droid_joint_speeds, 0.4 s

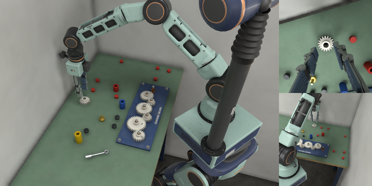R joints -20 49 27 75 -23 61 13, 514 354 80, 0 0 -100, 61 -80 0, 40. Torso joints 363. Camera -399 715 992, 57 -43 -70, -59 -81 2

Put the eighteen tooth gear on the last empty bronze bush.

[-0.02, 0.08, -0.04, 0.03, -0.03, -0.12, 0.02, 0.71, 0.000]
